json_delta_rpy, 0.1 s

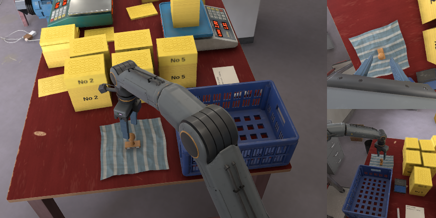R 683 337 112, 0 7 -100, 91 -42 -2, 63. Camera -119 242 1082, 67 -3 -74, -10 -99 -5

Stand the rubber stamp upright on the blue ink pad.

{"arm": {"position": {"x": 0.4, "y": 1.3, "z": -14.4}}}
